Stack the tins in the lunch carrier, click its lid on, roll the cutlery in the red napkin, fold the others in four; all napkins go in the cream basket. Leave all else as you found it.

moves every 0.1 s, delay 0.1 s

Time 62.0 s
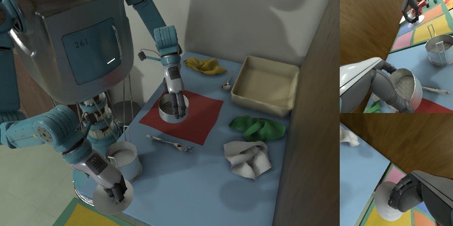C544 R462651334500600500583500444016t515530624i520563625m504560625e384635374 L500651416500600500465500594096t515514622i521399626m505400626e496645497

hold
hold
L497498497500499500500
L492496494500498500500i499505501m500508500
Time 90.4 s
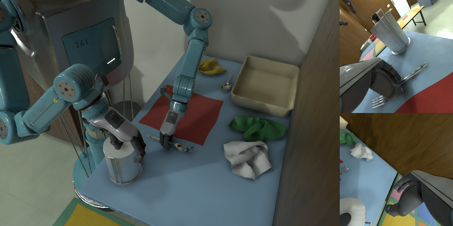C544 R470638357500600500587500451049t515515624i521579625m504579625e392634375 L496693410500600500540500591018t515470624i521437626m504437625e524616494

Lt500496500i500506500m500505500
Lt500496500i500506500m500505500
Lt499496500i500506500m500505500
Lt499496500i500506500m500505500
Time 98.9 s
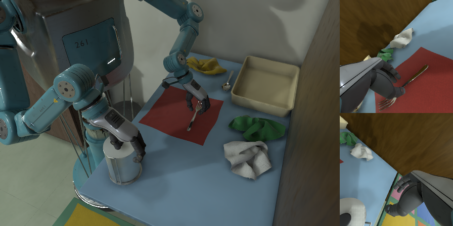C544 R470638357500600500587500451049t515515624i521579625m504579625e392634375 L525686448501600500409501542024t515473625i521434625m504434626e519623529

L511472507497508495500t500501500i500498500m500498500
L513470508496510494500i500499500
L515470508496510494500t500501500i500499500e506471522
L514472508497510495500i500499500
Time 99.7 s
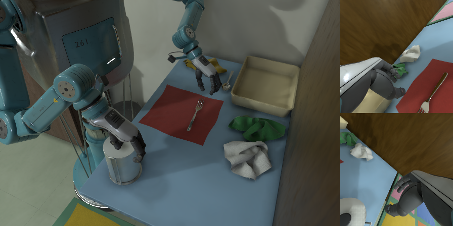C544 R470638357500600500587500451049t515515624i521579625m504579625e392634375 L535664453513599490423517562028t515475625i521431625m504432626e523604545

L501499501
L500500501500500500500
hold
B500500501
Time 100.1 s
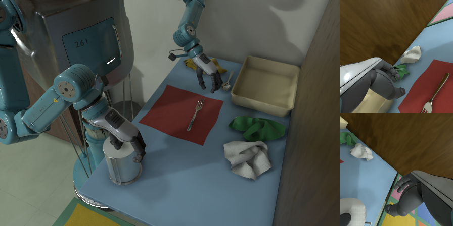C544 R470638357500600500587500451049t515515624i521579625m504579625e392634375 L535663454513599489423517562028t515475625i521431625m504432626e523604545

B500500509
B500500523
B500500538
B500500551
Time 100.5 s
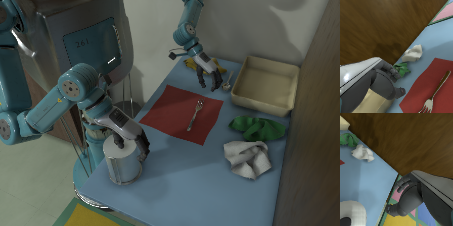C544 R474638359500600500589500454049t515515624i521579625m504579625e395634374 L536663458514599490422517560028t515475625i521431625m504432626e521604549

B500500561
B500500567
B500500568
B500500564
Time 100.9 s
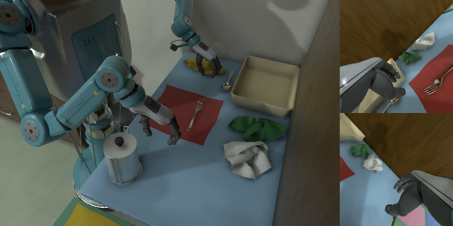C544 R494638372500600500596500471049t515515624i521579625m504579625e414634374 L537663481515599492412517545028t515475625i521431625m504432626e506604568

B500500557
B500500546
B500500532
B500500516
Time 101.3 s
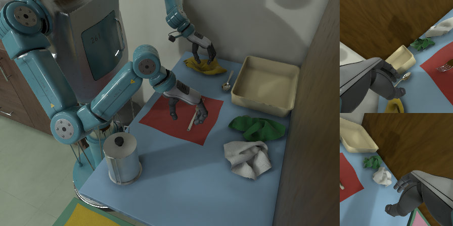C544 R512638390500600500599500489049t515515624i521579625m504579625e434634377 L534663505516599495405517527028t515475625i521431625m504432626e487604585

R500500500 L500500500 B500500500
hold
hold
hold
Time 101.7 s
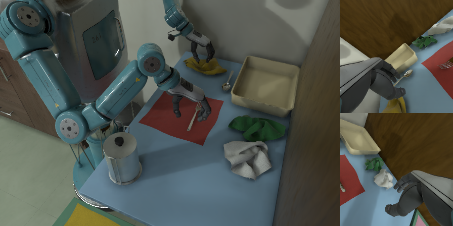C544 R512638391500600500599500490049t515515624i521579625m504579625e434634377 L534663505516599495405517527028t515475625i521431625m504432626e487604585

hold
hold
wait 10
Le496506500
Le491514501
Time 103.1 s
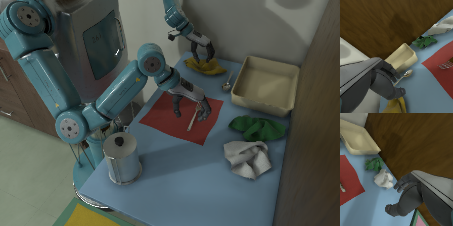C544 R512638391500600500599500490049t515515624i521579625m504579625e434634377 L534663505516599495405517527028t515475625i521431625m504432626e486605585

Le488518500
Le487520499
Le486522498
Le484524497
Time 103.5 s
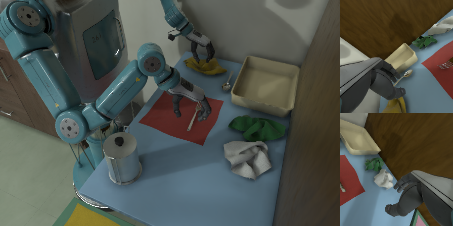C544 R512638391500600500599500490049t515515624i521579625m504579625e434634377 L534663505516599495405517527028t515475625i521431625m504432626e482610585

Le482526495
Le480528492
Le478531489
Le477532485
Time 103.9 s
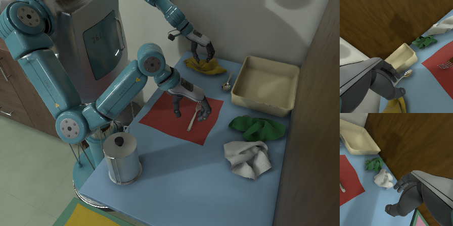C544 R512638391500600500599500490049t515515624i521579625m504579625e434634377 L534663505516599495405517527028t515475625i521431625m504432626e472625581

Le476533481
Le475533477
Le474532473
Le474530469
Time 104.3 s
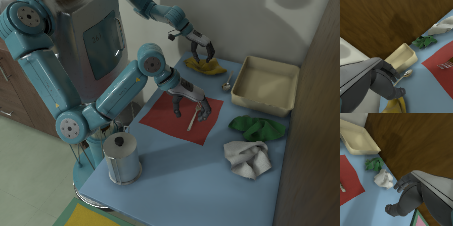C544 R512638391500600500599500490049t515515624i521579625m504579625e434634377 L534663505516599495405517527028t515475625i521431625m504432626e465635575

Le475528465
Le477526461
Le478523458
Le480520455
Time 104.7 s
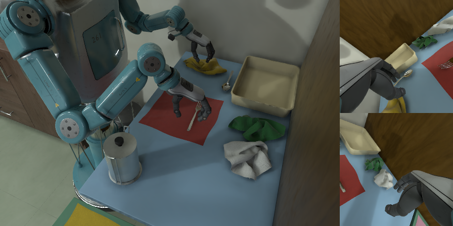C544 R512638391500600500599500490049t515515624i521579625m504579625e434634377 L534663505516599495405517527028t515475625i521431625m504432626e454647560

L500500500e482516452
Le484512450
Le488507456
hold
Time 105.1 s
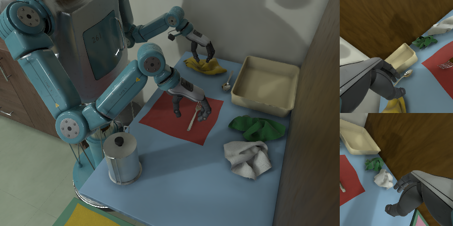C544 R512638391500600500599500490049t515515624i521579625m504579625e434634377 L534663505516599495405517527028t515475625i521431625m504432626e445655536

hold
hold
hold
hold
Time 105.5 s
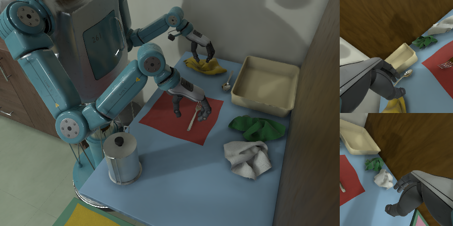C544 R512638391500600500599500490049t515515624i521579625m504579625e434634377 L534663505516599495405517527028t515475625i521431625m504432626e444655535

L504501500
L508503501500501499500e506499507
L515506502499501498500e511498517
L522509503499502498500e516496523
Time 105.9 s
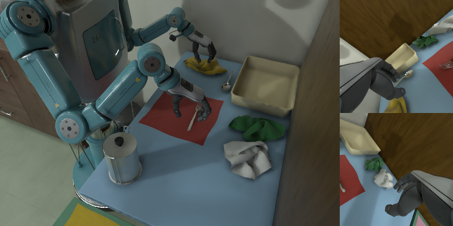C544 R512638391500600500599500490049t515515624i521579625m504579625e434634377 L538665506518598495406518528028t515475625i521431625m504432626e447655538

L528512504499503497500e520494523
L532513505499503497500e520494516
L533514505499503497500
L532513504499503497500
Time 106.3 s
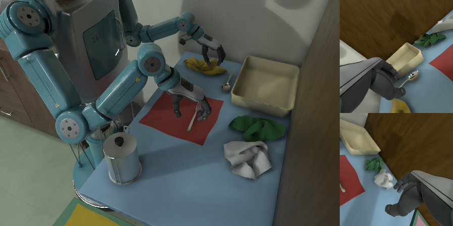C544 R512638391500600500599500490049t515515624i521579625m504579625e434634377 L551670507521598493408522532028t515475625i521431625m504432626e456652545

L529514503499503497500
L525515502499502497500i500501500
L519517500499501498500
L513517498500501499500t501500500m500501500
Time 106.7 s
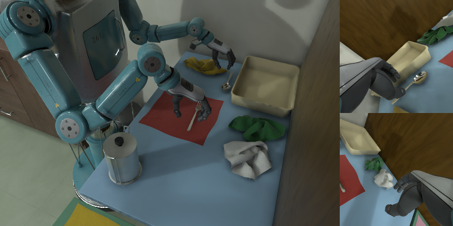C544 R512638391500600500599500490049t515515624i521579625m504579625e434634377 L561676508524597491410525534028t515475625i521431625m504432626e461651545

L509516498
L507514498
L505510498
L502506498
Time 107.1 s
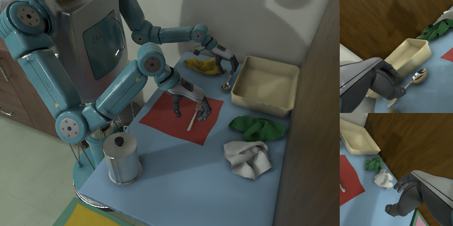C544 R512638391500600500599500490049t515515624i521579625m504579625e434634377 L565682507524597491410526535028t515475625i521432625m504432626e464650544

L501503499
hold
hold
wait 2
L500502500
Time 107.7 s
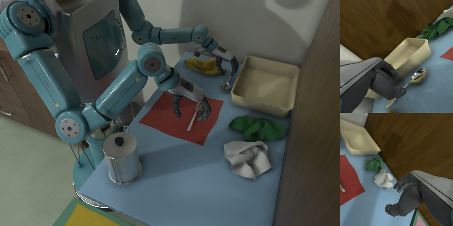C544 R512638391500600500599500490049t515515624i521579625m504579625e434634377 L566683507524597491410526535028t515475625i521432625m504432626e465650543

L501504499t500499500i500501500
L502505499
L502505499m500501500
L502505499t500499500
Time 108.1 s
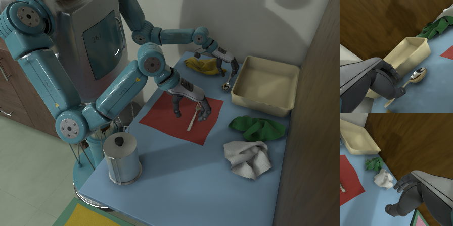C544 R512638391500600500599500490049t515515624i521579625m504579625e434634377 L566685507524597491410526535027t515474625i521433625m504432626e465650543

L502506499
L501506500t500498500i500501500m500501500
L501505500t500499500
L502505499499500500500
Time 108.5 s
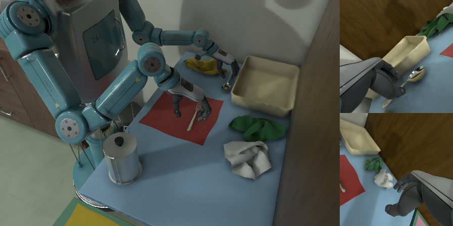C544 R512638391500600500599500490049t515515624i521579625m504579625e434634377 L567688507524597491410526535024t516473625i521434625m504434626e465650542

L502506499
L501506499
L501506499
L502505499
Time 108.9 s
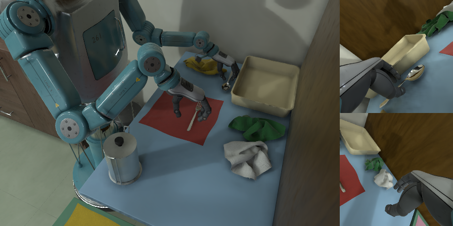C544 R512638391500600500599500490049t515515624i521579625m504579625e434634377 L567690506524597490410526535024t516473625i521434625m504434625e466650542

L502504500
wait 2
L500500500t499499500i500501500m500502500
Lt499495500i500505500m500505500
Lm500506500
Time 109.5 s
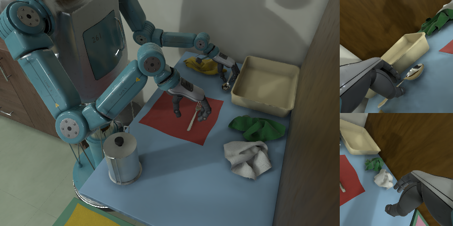C544 R512638391500600500599500490049t515515624i521579625m504579625e434634377 L568691506524597490410526535023t516472625i521434625m504434626e466650542

Lt500495500i500505500m500506500
Lt500495500i500505500m500506500
Lt500495500i500505500m500506500
Lt500495500i500505500m500506500
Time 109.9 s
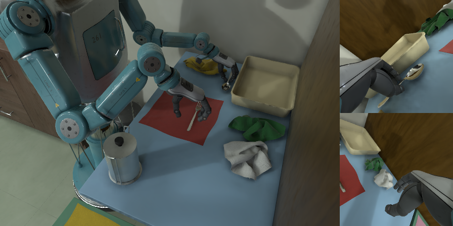C544 R512638391500600500599500490049t515515624i521579625m504579625e434634377 L568691506524597490410526535011t515467625i521440626m504441626e466650542

Lt500495500i500506500m500506500
Lt500499500i500506500m500501500
Lt500497499i500504500m500503499
Lt501490496i499504497m501504497
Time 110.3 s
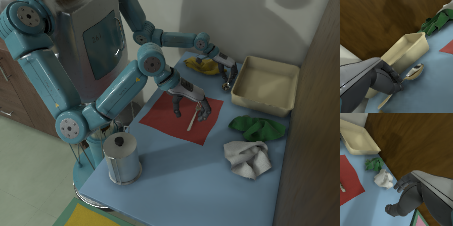C544 R512638391500600500599500490049t515515624i521579625m504579625e434634377 L568691506524597490410526535004t515464625i521446626m504446626e466650542

Lt502482494i499508496m501506497
Lt502479492i499510495m501507496
Lt501484494i499510496
Lt502488495m500504498
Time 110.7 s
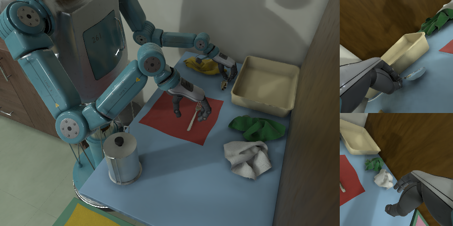C544 R512638391500600500599500490049t515515624i521579625m504579625e434634377 L568691506524597490410526535000t515456623i521448624m504450624e466650542

hold
hold
L500499500
L499498500t502487495
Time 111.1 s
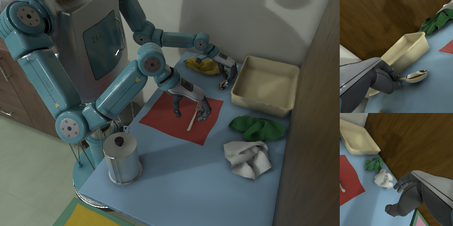C544 R512638391500600500599500490049t515515624i521579625m504579625e434634377 L568691506524597490410526535000t515456623i521448625m504450624e466650542

L499496500
L498494501
L496492501
L494490500
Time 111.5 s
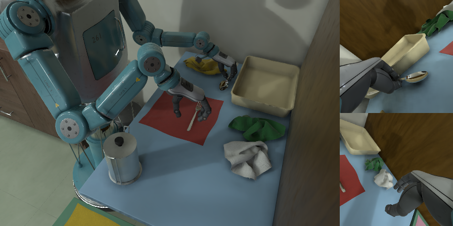C544 R512638391500600500599500490049t515515624i521579625m504579625e434634377 L567690506524597490410526535000t515455623i521448625m504450624e466650542

L492488499
L490486498
L490486498t502490496i500509497m500503499
L490487498t502496498i500505498m500501500
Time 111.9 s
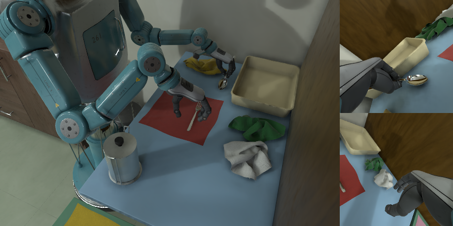C544 R512638391500600500599500490049t515515624i521579625m504579625e434634377 L564684506524597490410526535000t514455623i521448625m504450624e463651543

L492490499t501497499i500504498
L495494499
L498497500
hold
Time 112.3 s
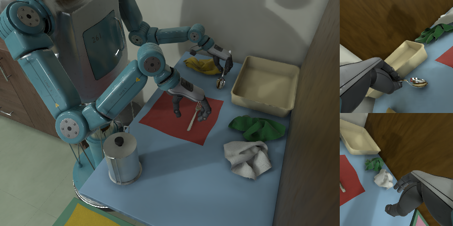C544 R512638391500600500599500490049t515515624i521579625m504579625e434634377 L561680505524597490410526535000t515457623i521448625m504450624e461652543

hold
hold
L501501500500501501500
L501503500501501501500
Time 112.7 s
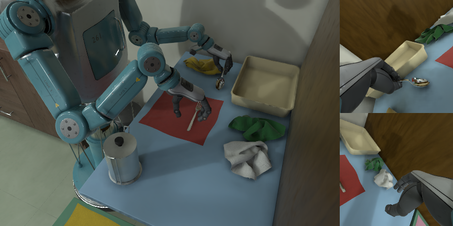C544 R512638391500600500599500490049t515515624i521579625m504579625e434634377 L561680505524597490410526535000t515456623i521447625m504450624e461651544

L501506500501501502500
L502508501502502503500
L503509502502502504500
L503509502502502504500
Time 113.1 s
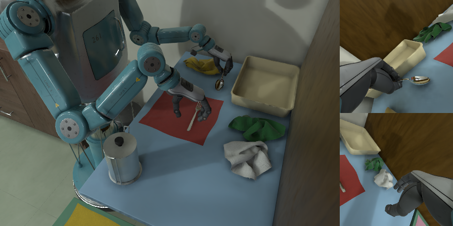C544 R512638391500600500599500490049t515515624i521579625m504579625e434634377 L561682506521597491410523537000t515456623i521447625m504450624e463651544

L502509501502502504500
L502509501502503504500
L502508501502503504500
L502508501501502504500
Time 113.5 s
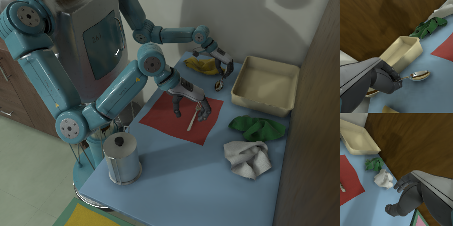C544 R512638391500600500599500490049t515515624i521579625m504579625e434634377 L562687506514599494410515541000t515456623i521447625m504450624e467649545

L501508501501502503500
L501507500502502503500
L501506500502502503500t501495498
L501506501501502503500i499505498m500502499
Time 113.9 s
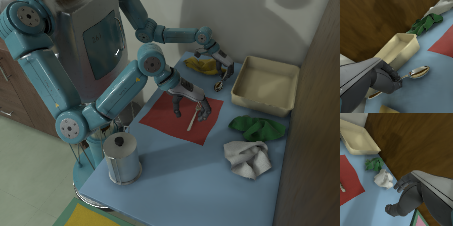C544 R512638391500600500599500490049t515515624i521579625m504579625e434634377 L562690507509600496411510544000t515456623i521447625m504450624e470648545

L501505501t501494498
L501503500501501501500
Li500506498
Lt502493498
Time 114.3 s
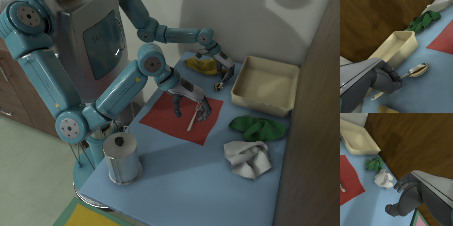C544 R512638391500600500599500490049t515515624i521579625m504579625e434634377 L563692507506600497411507546000t515456623i521447625m504450624e471648545

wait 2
Lt501495498i499505498m500501499
Lt501503500i499498500m500494501
Lt500513501i500490500m500486501
Lt500516501i500487500m500486501
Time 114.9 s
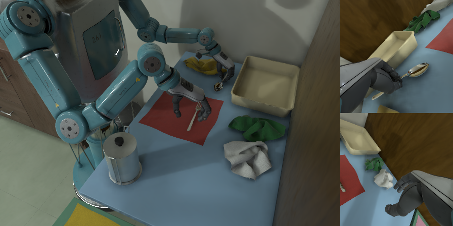C544 R512638391500600500599500490049t515515624i521579625m504579625e434634377 L563692507506600497412507546000t515457623i521446625m504448625e472648545

Lt500513501m500489500
hold
hold
hold
